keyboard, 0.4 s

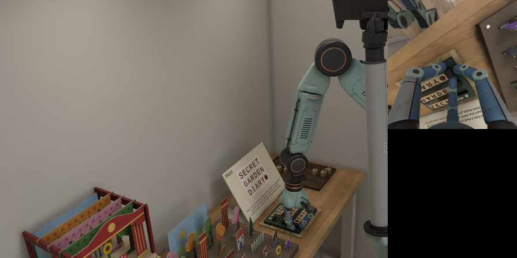R 255 910 1222, 0 100 0, -99 0 14, 20, tips 0 -23 147, 9 5 146, -17 11 145. Base. Camera 943, -4 39 92, 99 10 0

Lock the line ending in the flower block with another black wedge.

> r16 z3 thumb 0 1 0 middle -2 1 1
